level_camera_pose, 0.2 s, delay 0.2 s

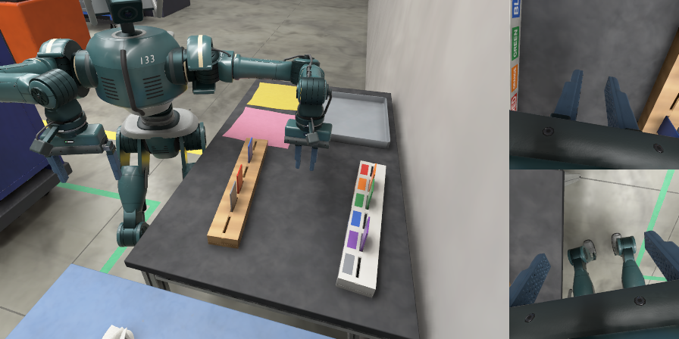R -377 453 555, 0 100 0, -100 0 -8, 110. L 134 511 669, 2 100 -1, -96 2 28, 27. Base. Camera 654, 0 62 78, 100 0 0
R406613389500600500400500492110 L533628417502600499404502528027 B500500500

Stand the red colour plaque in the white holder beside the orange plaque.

L510628422501600499403501523027
